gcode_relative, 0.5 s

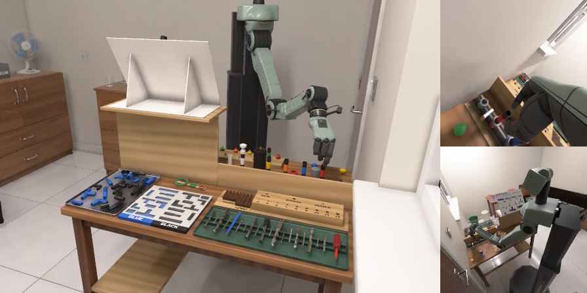R 773 113 136, 1 -2 -100, 99 -12 1, 18, tips 18 31 148, 20 83 150, 9 52 81, -13 50 73. Base. Camera 1927 -451 642, -93 13 -35, 13 99 2

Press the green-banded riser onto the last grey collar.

G91 G1 X-87.8 Y-42.8 Z8.9 A0.2 B0.2 C1.2 S19.2
M100 (index) -0.4 -1.2 0.1
M100 (middle) -0.5 -0.3 5.6
M100 (ring) 0.0 -1.0 5.4
